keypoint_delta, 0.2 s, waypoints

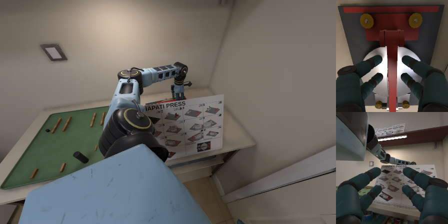R 190 441 -32, -45 -50 74, 87 -6 50, 36, tips 19 -26 131, 19 26 131, -19 26 131, -19 -27 131. L 65 507 613, -1 100 -1, 28 0 -96, 32, tips 18 24 131, 19 -24 131, -19 -24 131, -19 25 131. Base. Head 63 46. Camera 1411, 0 72 70, 100 0 0

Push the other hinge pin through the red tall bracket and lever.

R500500500496500498504500502t500500500i500500500m500500500r500500500 L500487499t500500500i500499500m500500500r500500500 B500500500
